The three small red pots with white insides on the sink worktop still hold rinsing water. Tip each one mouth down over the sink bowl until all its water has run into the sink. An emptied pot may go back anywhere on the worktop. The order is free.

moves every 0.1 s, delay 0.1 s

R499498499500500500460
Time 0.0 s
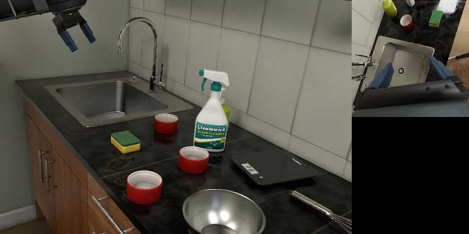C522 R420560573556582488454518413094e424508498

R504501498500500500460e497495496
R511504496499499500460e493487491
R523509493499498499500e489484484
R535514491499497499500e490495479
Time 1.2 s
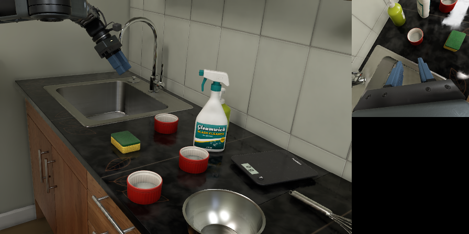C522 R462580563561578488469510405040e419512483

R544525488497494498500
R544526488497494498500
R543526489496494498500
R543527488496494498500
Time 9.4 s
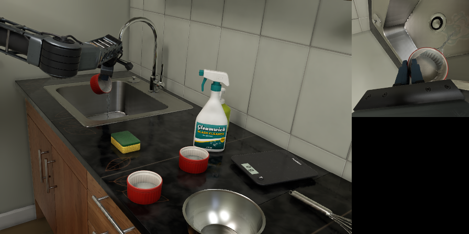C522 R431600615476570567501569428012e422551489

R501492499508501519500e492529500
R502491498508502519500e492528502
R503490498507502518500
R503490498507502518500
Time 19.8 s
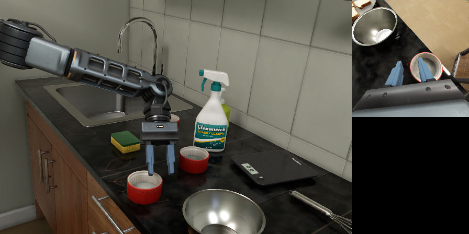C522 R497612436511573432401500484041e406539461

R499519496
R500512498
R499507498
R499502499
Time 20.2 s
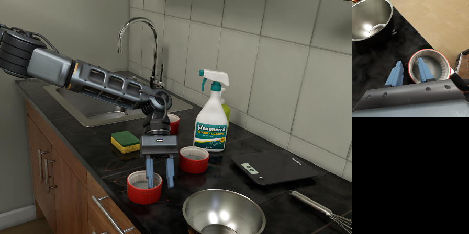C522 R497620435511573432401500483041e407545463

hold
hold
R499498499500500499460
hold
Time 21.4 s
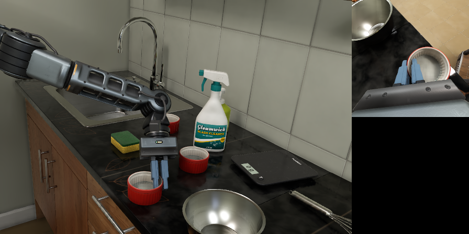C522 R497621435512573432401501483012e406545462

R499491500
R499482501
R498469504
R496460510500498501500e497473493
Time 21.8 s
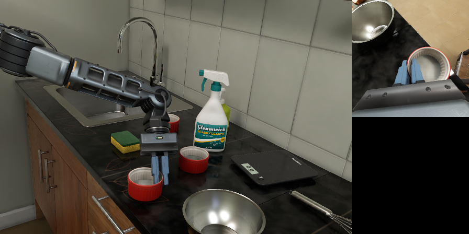C522 R497616435512573432401501483012e406544462

R493462524500494501500e493472490
R491472538500490500500e491476489
R489485549500488500500
R488494552499486500500
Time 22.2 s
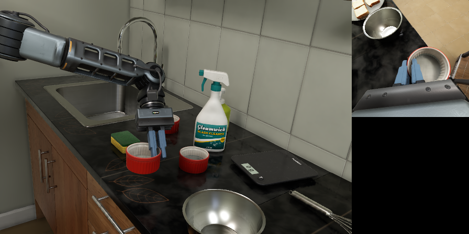C522 R494603447519573434404501473012e403533457

R487500555499485500500
R487500555500485501500
R487500554500485501500e503494503
R487501554500485500500e504494504
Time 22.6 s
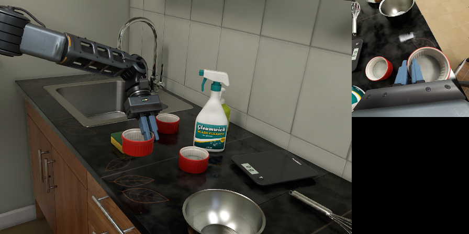C522 R489603470532572439412500453012e401530456

R486501555500485500500
R486500555500484500500
R486500554500484500500
R485500554500485501500
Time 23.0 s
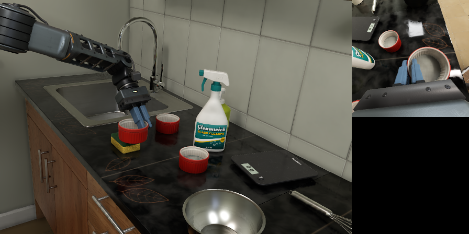C522 R483604493546572448425500434012e403529458

R485500554500485501500
R486500550500485500500
R489500538500487500500
R492500525500491500500
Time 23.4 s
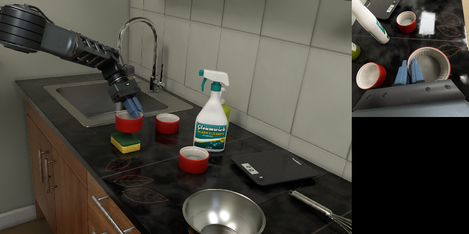C522 R477605515556572459441500420012e408529463

R495498512
hold
hold
hold
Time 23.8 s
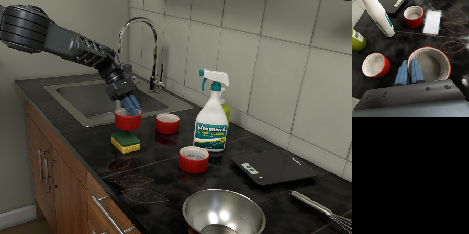C522 R475606520558573462445500416012e409530464

R499498499
hold
R499498499
R500498498
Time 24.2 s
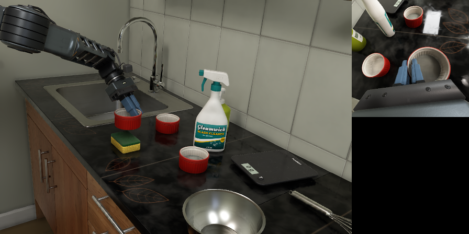C522 R476606520558573462445500416012e409530464

hold
hold
hold
R495498511499495500500
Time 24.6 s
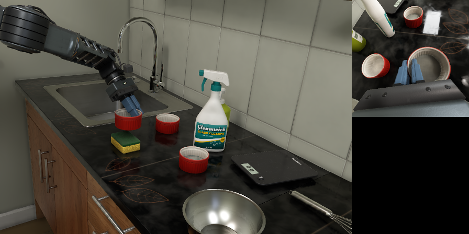C522 R476606519558573462445500416012e409530464

R491499524499490500500e506495507
R487499539500486500500
R484499549500483500500
R482500556500481500500
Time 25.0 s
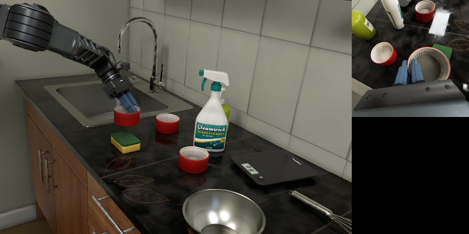C522 R472606532563572472459500409012e411529467

R481500558500480500500
R481500557500481500500
R480500557500481500500
R480500557500480500500
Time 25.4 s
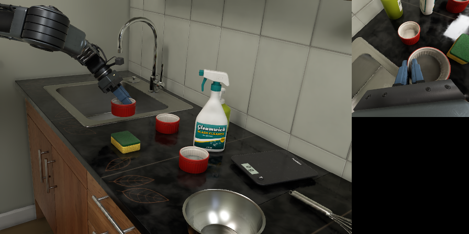C522 R464607556568572490486500401012e418530477

R480500557499480500500
R479500557500480500500
R479499557500480500500
R479499556500480500500
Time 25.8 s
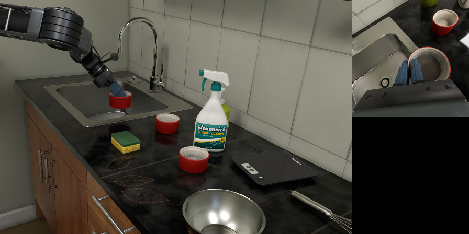C522 R455608581568573511515500401012e424532489

R479499555501481501500
R480498553505485506500
R482497548508490511500
R486495539510495514500
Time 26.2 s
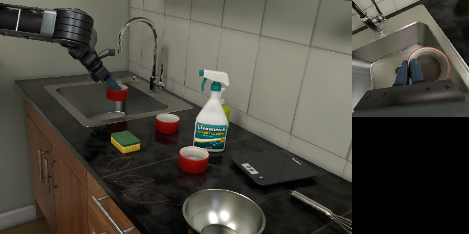C522 R447609604559575529538506408012e428533502

R490493532511499516500
R494493522510502517500
R495493514510503517500
R497492506510502517500
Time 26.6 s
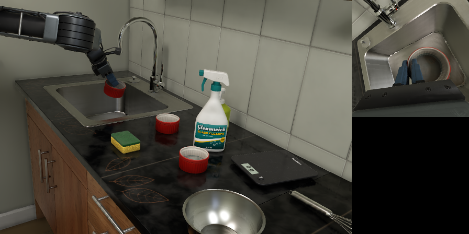C522 R442607616539582541535528411012e429536505

R499492501511502517500
R500492500511502516500
R500492499510503516500
R500491499510502517500e494508485
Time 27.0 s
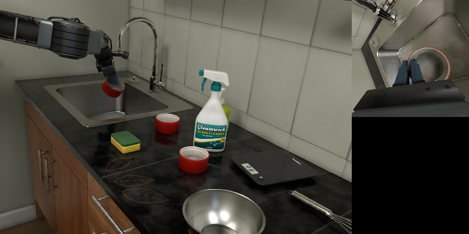C522 R442605618520582553522549416012e427539498

R500492499510502517500e494509486
R500492499510502516500e493515486
R500491499510502516500e493519489
R501491498511502517500e492523490
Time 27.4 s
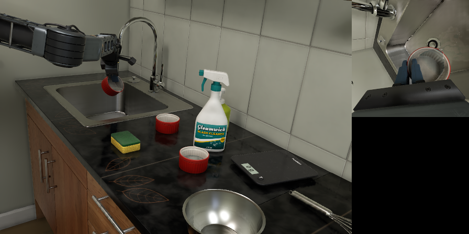C522 R442602618502577564505564423012e425544493

R501490498511502517500e491526491
R502491498510502517500e490529492
R502491498510502517500e490530495
R502490498511502517500e489532497
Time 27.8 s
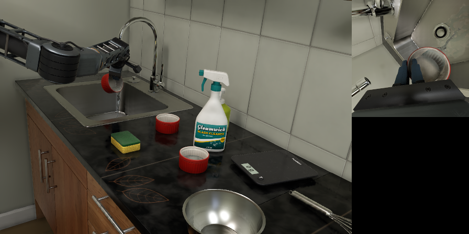C522 R444599617486565575485573434012e421555489

R502490498510502516500e489530499
R502490498510502516500e490528501
R502490497510503517500e489528502
R503491497511503517500e489528503
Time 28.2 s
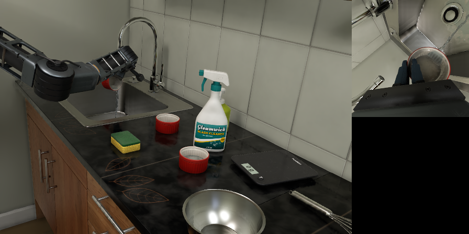C522 R445596617475548584464576446012e417567488

R503490497511502517500e489526505
R503490497511502517500e490525506
R503490497510502517500e490522506
R503491497510502516500e489523507
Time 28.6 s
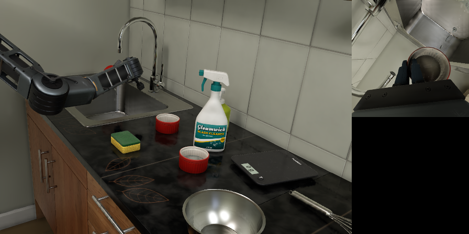C522 R447593616468528591443571459012e412579490

R503491497511502517500e488523508
R503492497511502517500e488522508
R503492496510502517500e488521508
R503493496510503517500e487522508
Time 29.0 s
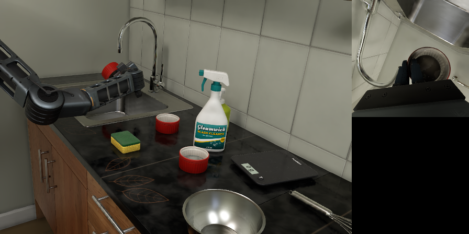C522 R449590615467506594425560470012e407588493

R503494497510503516500e484525511
R503496497509502514500e483527515
R502497498508501512500e487521513
R501497498505501507500
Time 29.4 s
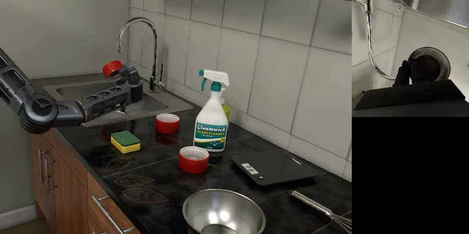C522 R450589614471486595413544480012e401598497

hold
hold
hold
hold
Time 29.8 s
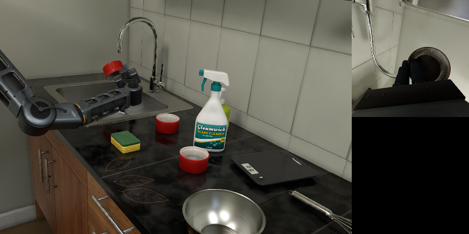C522 R451589614473483595411541482012e399601499

hold
hold
R498497500
hold
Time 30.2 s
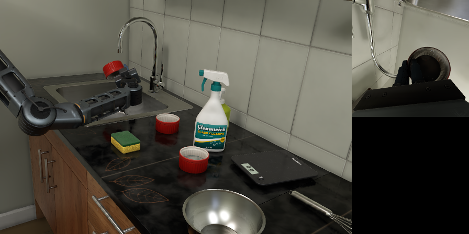C522 R450589614472483595411542482012e399601499

hold
hold
R499499501496500498500
R498500502491501496500
